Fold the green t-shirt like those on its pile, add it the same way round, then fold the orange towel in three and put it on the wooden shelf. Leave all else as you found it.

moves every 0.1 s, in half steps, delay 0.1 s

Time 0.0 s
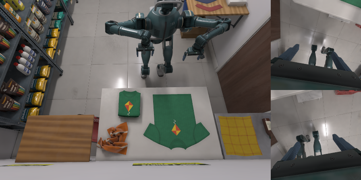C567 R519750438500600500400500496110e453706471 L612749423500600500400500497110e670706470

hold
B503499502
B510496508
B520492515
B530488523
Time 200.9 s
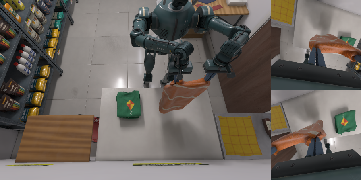C567 R555679342507599485400507499003e504657397 L597678342493599485400493502004e646658399

R502504561507500501500e464486514 L502506561509500500500e535484521
R502504561507500501500e464482518 L501506559509500500500e533490518
R501504562509500500500e468490513 L501506562507500501500e530492517
R501506562509500500500e471490514 L502506561507500501500e531486522
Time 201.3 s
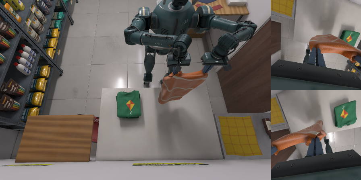C567 R556680356506599490400506500003e496655400 L597680355493599491400493501004e654655403

R501508562509500500500e471484519 L503508563509500500500e528488521
R503506565509500500500e473486518 L501506566509500500500e526494517
R502508568509500500500e475496512 L500508569509500500500e525500516
R502508568509500500500e475500509 L502510568509500500500e524502514
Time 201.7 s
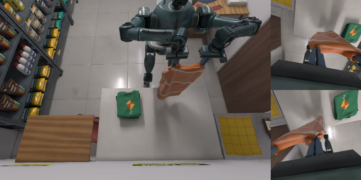C567 R556682370507600496400507501003e490652403 L597681370493600496400493501004e661653408

R502510568509500500500e477500508 L501512566509500500500e523504512
R503512565509500500500 L502512564509500500500e521502513
R501514559509500500500 L502514561509500500500
R501516555509500500500 L502516556509502500500
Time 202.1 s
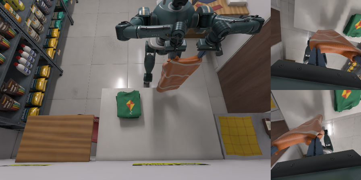C567 R556684385507600502400507501003e484652405 L597684384493600502400493500004e666653411

R502518547509500500500 L502518547509500500500
R501522538509500500500 L501522538509500500500
R500532532507500501500 L500532532507500501500
R501544530506500499500 L500544528507500501500
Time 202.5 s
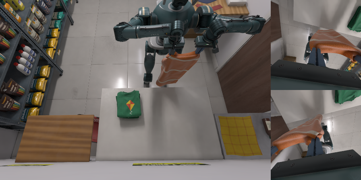C567 R556689395507599509400507501003e482654405 L597689394493599508400493500004e669655413

R500556525504500500500 L500556525506500499500
R499564519505500501500e490520494 L502564520504500500500
R500564512 L500566512504500500500
R500564504502500499500 L500564504e509522495
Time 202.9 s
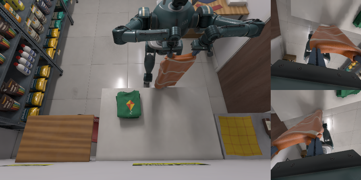C567 R556702400507599513400506501003e479658404 L597702400493599513400493500004e672660412

R500568500502500499500e494544485 L500566500e507528492
R500568496 L500568496e507538489
R501568493 L501570493
R500564491 L501564493
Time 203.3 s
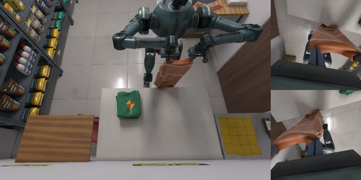C567 R556717400507599514400507501003e478666401 L597717399493599514400493500004e674667410

R498554492 L500554491
R499544489498502501500 L499542487
R499532478494502501500 L502532478494500501500
R499524466488500500500 L500524468488500500500
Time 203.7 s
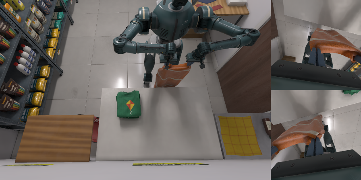C567 R556728397507599513400507502003e478673400 L597728397493599513400493500004e674673408

R499516454487500501500 L498518453486500499500
R497514442487500501500 L499514441487500501500
R498514432487500501500 L499512434487500501500e492500493
R498514428487500501500 L498512428487500501500
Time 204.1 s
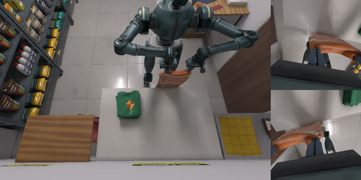C567 R556732386507600503400507501003e478675399 L597732386493600503400493500004e673675407

R498514428487500501500e509502495 L500514427486500499500
R497514430487500501500e509502495 L500516431486500499500
R498516436487500501500e510504494 L498516436487500501500
R499520441487500501500 L499520441488500500500
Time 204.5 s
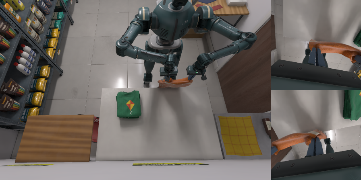C567 R556735370507600493400507500003e481676397 L597735370493600493400493501004e670676404

R497522442487500501500 L500522443488500500500
R498522444488500500500 L500522443488500500500
R499522445488502500500 L498524444488500500500
R498526444488502500500 L499524445487500501500
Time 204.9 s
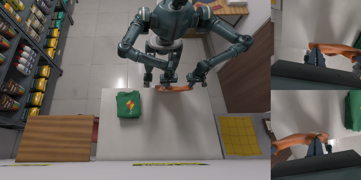C567 R556740357507599485400507499003e483679396 L597740357493599485400493502004e667679402

R497528446488500500500 L500526447487500501500
R498528448487500501500 L500528447488500500500e482510489
R499530450487500501500 L499532450488500500500e482512489
R497532451487500501500 L499534450487500501500e486514492
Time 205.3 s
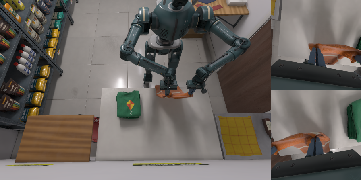C567 R555747345507597476400507499003e486683394 L597747345493597476400493503004e663682399

R498538453487500501500e515516494 L500538452487500501500e486518492
R499540454488500500500 L500538456488500500500e486522492
R499536462488500500500 L499538462488500500500
R498534469489500501500 L500536468491500500500
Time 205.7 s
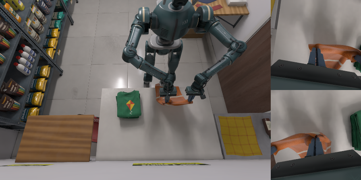C567 R555755335507594467400507498003e490687393 L596755335493594467400493503004e660686397

R498526476493500499500 L501526477493500499500
R500518484496500500500 L500518484
R500510491 L500508491496500500500
L501502497498500501500
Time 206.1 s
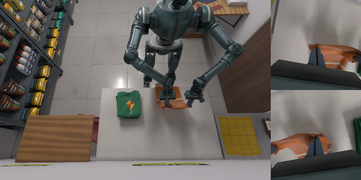C567 R555760330506593463400506498003e492691392 L596760330493593463400494504004e658690396

hold
hold
hold
hold
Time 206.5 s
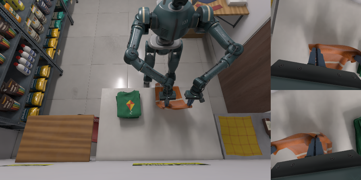C567 R555760330506593463400506498003e492691392 L596760330492592463400493504004e658691396

hold
R497498499
hold
hold
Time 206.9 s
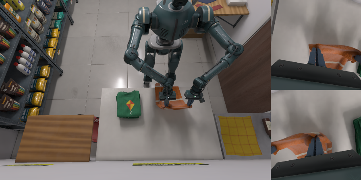C567 R555760330506593463400506498003e492691392 L596760330492592463400493504004e658691396

hold
hold
hold
hold
hold
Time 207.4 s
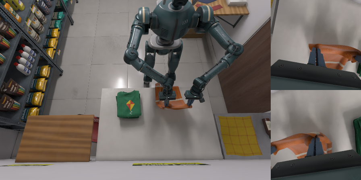C567 R555760330506593463400506498003e492691392 L596760330492592463400493504004e658691396

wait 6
R500504496497500499500 L500504496
R500508491 L499506489497500499500
R498512485 L499512482
R500514479498500501500 L501516477497498499500
